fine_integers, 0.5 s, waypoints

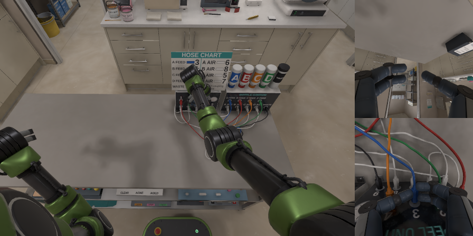R 713 -112 937, 7 7 -99, -10 99 7, 5, tips 0 -10 126, 12 12 130, -12 12 130. L 411 583 1108, 61 32 -72, -41 91 5, 27, tips 0 23 129, 12 -21 130, -12 -21 130. Base. Head 0 54. Camera 104 2 1665, 58 0 -81, 0 -100 0
71343,-11202,93677,-1425,30648,1097,458,0,-969,12570,1151,1152,12962,-1151,1245,13048,41088,58315,110838,-4835,23433,2627,2660,0,2256,12949,1151,-2115,13036,-1151,-2114,13011,0,0,0,-17,9505

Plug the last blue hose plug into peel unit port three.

73033,-11229,93869,-1385,30590,1106,0,0,462,11593,1152,-173,12158,-1151,-252,12193,41129,58326,110821,-4828,23444,2643,2653,0,2235,12941,1152,-2186,13033,-1151,-2161,13015,-24,1,-2,12,9503
